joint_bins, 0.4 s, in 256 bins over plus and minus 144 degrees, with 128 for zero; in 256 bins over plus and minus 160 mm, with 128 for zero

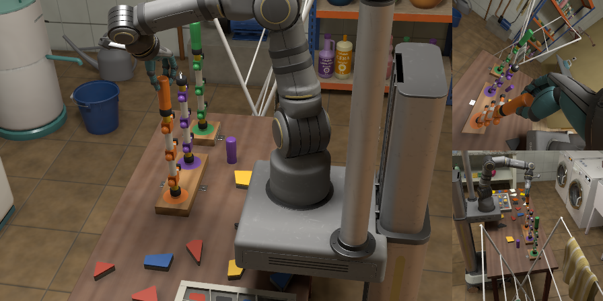R joints 65 11 67 101 -42 94 122, 393 -127 366, 1 0 -100, -42 -91 -1, 21, tips 12 22 104, 20 55 105, 5 56 105. Torso joints 588. Base. Camera -20 1079 1069, 18 -79 -58, -98 -19 -4

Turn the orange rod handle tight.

124 133 125 123 129 134 137 19 128 128 128 128 128 128 128 128 128 128 128 128 128
